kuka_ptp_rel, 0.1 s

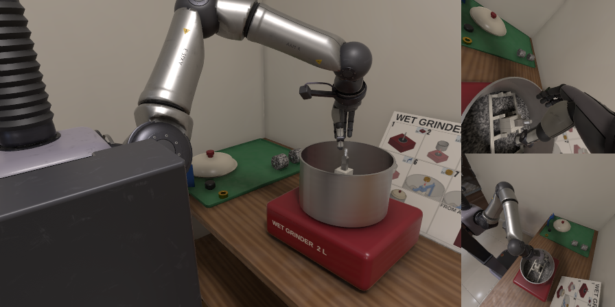R joints 153 29 -115 106 77 -66 -101, 38 -586 275, -7 3 -100, 63 -77 -6, 72, tips 12 -3 104, 18 82 106, 3 82 106, -11 82 102. Torso joints 821. Base. Camera -396 -7 532, 78 -50 -38, -56 -83 -6

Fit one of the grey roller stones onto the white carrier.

PTP_REL {A1 0.58, A2 0.66, A3 0.07, A4 -1.51, A5 -1.68, A6 -2.13, A7 -2.99}
GRIP(72.3)
